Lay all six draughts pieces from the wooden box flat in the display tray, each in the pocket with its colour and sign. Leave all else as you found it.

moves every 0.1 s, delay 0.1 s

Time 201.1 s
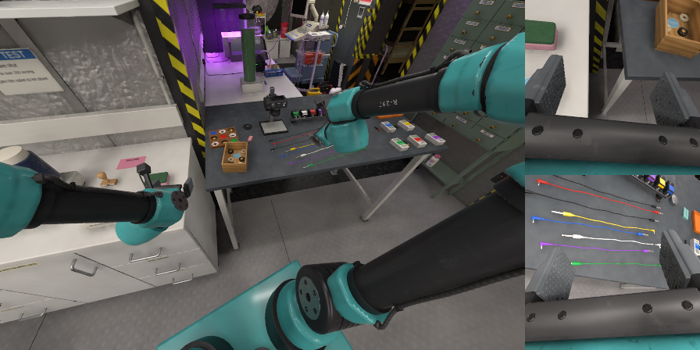C548 R562593389500547588571438533094 L433616342493540591600499508094

hold
R496500502
R489500506500500502500
R478500512499499504500
R466500518498499506500
R458499522498499508500
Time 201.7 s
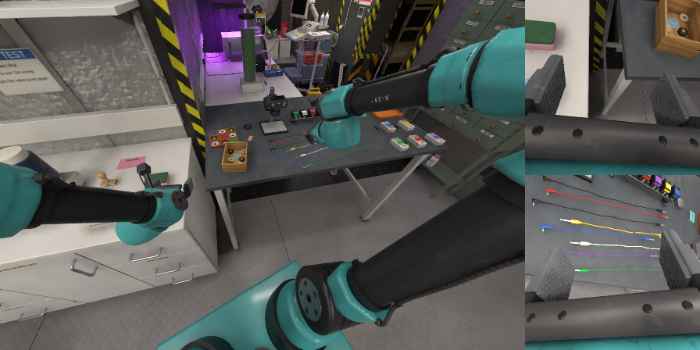C548 R555593393497548588573441535094 L433616342493540591600499508094

R455499523497499509500
R453499524497498510500
R454499524497498511500
R454499524496498511500
R455499524496499511500
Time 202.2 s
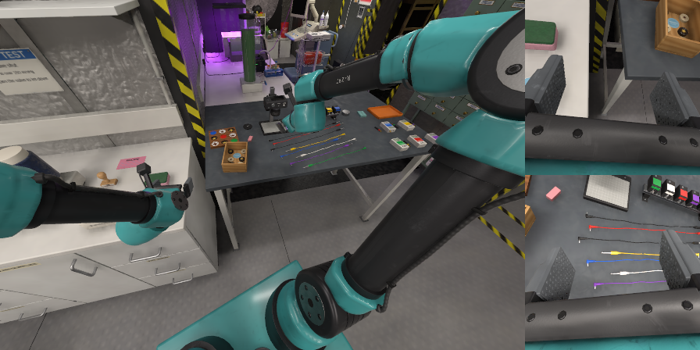C548 R530593406487552585582457539094 L433616342493540591600499508094

R455499525496499512500
R453499525495498512500
R455499524495498511500
R454499525495499511500
R455499524496499510500
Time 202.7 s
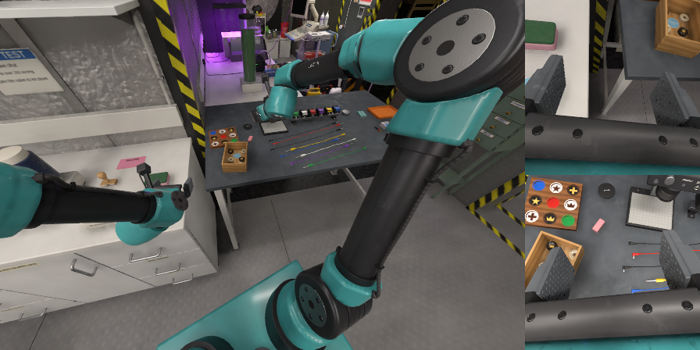C548 R505594419474556579587479543094 L433616342493540591600499508094

R454500525496499510500
R456500524496499509500
R458500524496499508500
R465500520497499506500
R477500513498500504500
